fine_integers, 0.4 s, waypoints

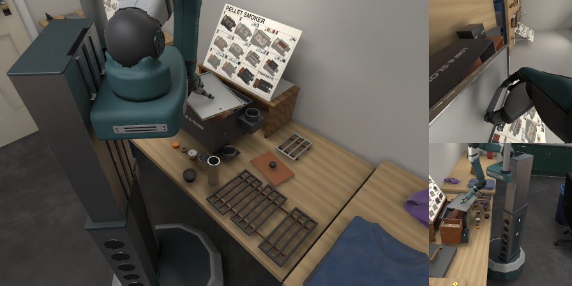R 224 394 1005, 66 30 -69, -41 91 0, 43, tips 16 7 125, 16 85 125, 6 45 63. Base. Camera 179 -560 1658, 6 71 -70, 100 -8 1
22430,39440,100541,-4954,22913,2115,4328,1560,705,12455,1587,8533,12536,614,4533,6286,0,0,0

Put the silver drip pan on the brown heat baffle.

22204,39382,100734,-4925,22878,2090,2818,1594,3909,11952,1767,5343,11938,616,4541,6287,2917,50,516
